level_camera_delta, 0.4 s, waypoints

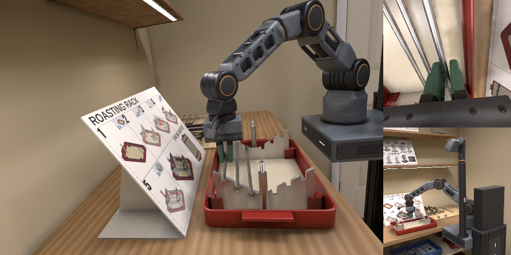R 57 254 564, 0 100 0, -98 0 19, 12. Base. Camera 332, -4 28 96, 99 14 0

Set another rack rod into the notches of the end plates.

R500492500500500500508 B500500500
